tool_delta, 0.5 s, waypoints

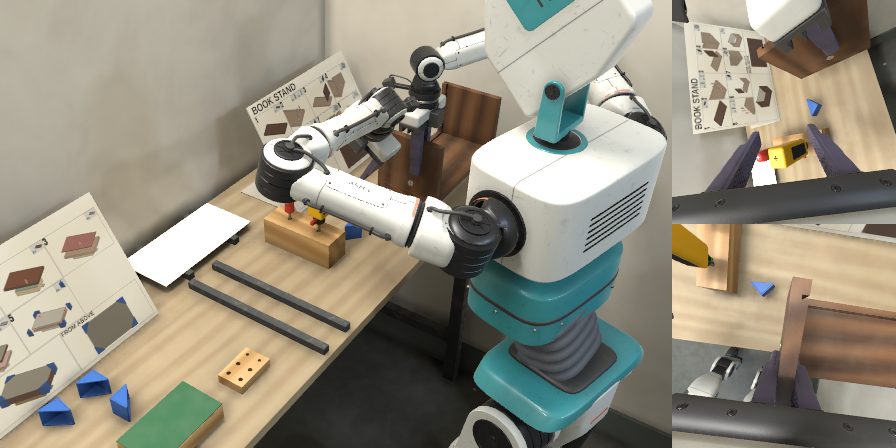R 193 944 1509, 0 100 0, 57 0 82, 16. L 40 878 1436, -22 79 57, 65 55 -52, 75. Base. Camera 1947, 0 59 81, 100 0 0

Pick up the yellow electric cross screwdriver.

R500501497495501500484 L475490508504479404500 B500500500
